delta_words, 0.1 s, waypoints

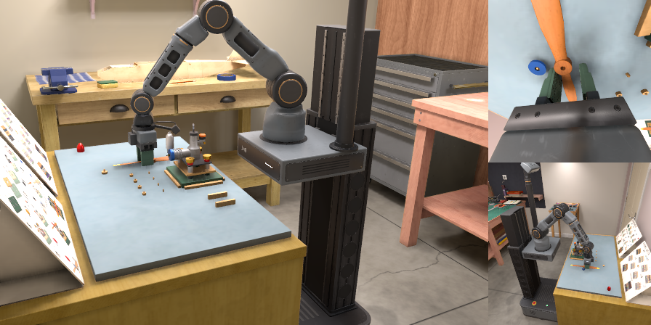R -304 519 1423, 0 100 0, 46 0 -89, 32. Base. Camera 550, 1 34 94, 100 -2 0

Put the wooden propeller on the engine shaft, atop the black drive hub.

R right 4 up 1 near 3 open 1 B500500500
